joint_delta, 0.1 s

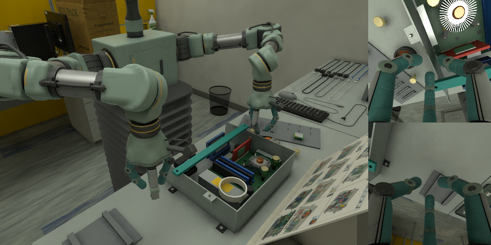R joints 119 49 -116 99 -103 101 -78, 496 -302 185, 0 0 -100, 1 -100 0, 32, tips 0 -24 146, 21 12 147, -21 12 147. L joints 102 39 -101 109 -119 100 -43, 493 179 123, 10 2 -99, 14 -99 -1, 29, tips 0 23 147, 20 -11 146, -19 -11 146. Torso joints 308. Base. Camera 840 -520 587, -63 59 -51, 69 72 -2

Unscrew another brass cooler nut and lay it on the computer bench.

R500500500500500500500501t500500500i499500500m500500500 L522434462446523447190499i500500500m500500500 B500500500
